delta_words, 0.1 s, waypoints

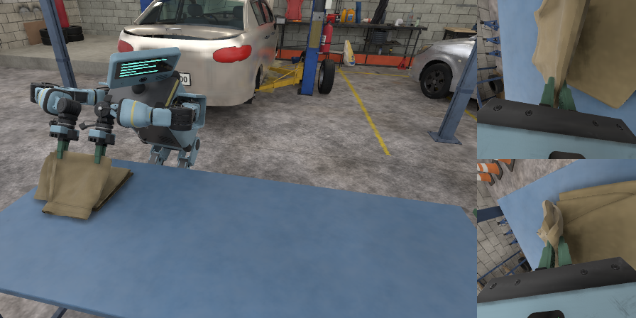R -729 624 1047, -11 83 -55, 16 56 81, 8. L -558 624 1014, -11 83 -54, 17 55 82, 10. Base. Camera 1588, 1 51 86, 100 -2 0

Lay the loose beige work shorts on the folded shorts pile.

R right 2 down 4 away 8 tipnear 2 close 2 L right 2 down 4 away 8 tipnear 2 close 5 B500500500
